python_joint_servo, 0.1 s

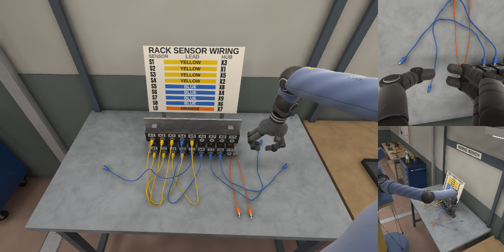R joints 106 63 -126 89 -66 12 36, 746 -598 132, 0 9 -100, 19 98 9, 23, tips 0 -23 159, 15 22 160, -15 22 160. Torso joints 833. Base. Camera 157 -264 853, 72 -1 -70, -2 -100 0
arm.servo_j([1.848, 1.096, -2.198, 1.546, -1.151, 0.208, 0.630])
arm.gripper.move(0.023)
arm.move_thumb(0.000, -0.023, 0.159)
arm.move_index(0.015, 0.022, 0.160)
arm.move_middle(-0.015, 0.022, 0.160)
torso.move(0.833)
base.move(0.000, 0.000, 0.000)

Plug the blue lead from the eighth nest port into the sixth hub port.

arm.servo_j([1.847, 1.049, -2.227, 1.395, -1.154, 0.248, 0.612])
torso.move(0.826)
